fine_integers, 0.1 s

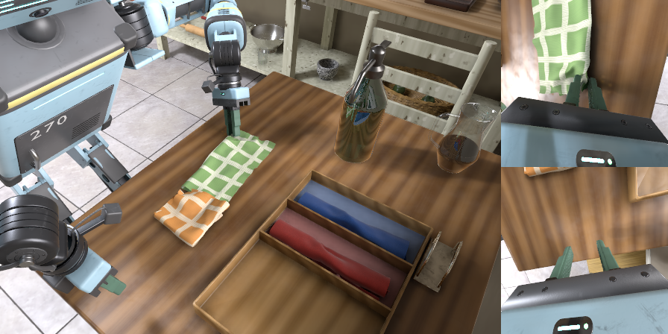R 509 -205 860, 0 26 -97, 100 2 0, 45. L 372 305 780, 34 -34 -88, -91 14 -40, 16. Base. Camera 897 -307 1446, -43 56 -71, 80 60 0
50917,-20514,86041,-20634,-21017,-2724,4526,37189,30540,78020,-18843,23272,-7577,1564,0,0,0

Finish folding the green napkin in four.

50915,-20518,86039,-20635,-21017,-2724,4526,37136,30542,77973,-18859,23288,-7550,1600,-1,-4,0
